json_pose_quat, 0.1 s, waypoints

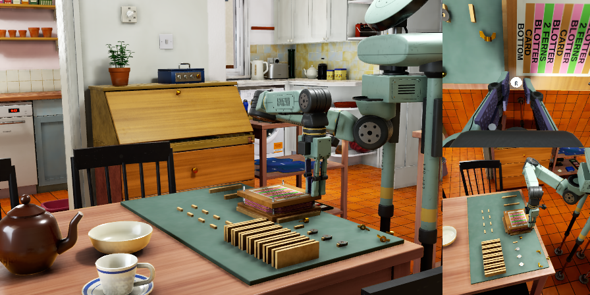R 480 186 834, 0 1 -100, 39 -92 0, 26. Base. Camera 946 1600 1199, -14 -98 -16, -99 15 -2
{"arm": {"position": [0.480, 0.186, 0.834], "rotation": [0.002, -0.980, -0.199, -0.003], "gripper": 0.026}, "base": [0.000, 0.000, 0.000]}

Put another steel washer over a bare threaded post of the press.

{"arm": {"position": [0.480, 0.185, 0.834], "rotation": [0.002, -0.980, -0.198, 0.000], "gripper": 0.030}}
